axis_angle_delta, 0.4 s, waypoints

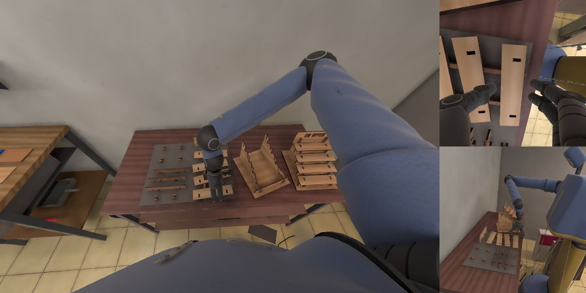R 434 -1 69, -3 0 -100, -99 -10 3, 65, tips 0 -45 177, 15 43 178, -15 43 178. Camera 133 -8 794, 62 -3 -78, -5 -100 0

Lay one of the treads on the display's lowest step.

position: 0.0 0.9 -1.3; gripper: 6.6; thumb: 0.0 0.0 0.0; index: 0.0 0.1 0.0; middle: 0.0 0.0 0.0
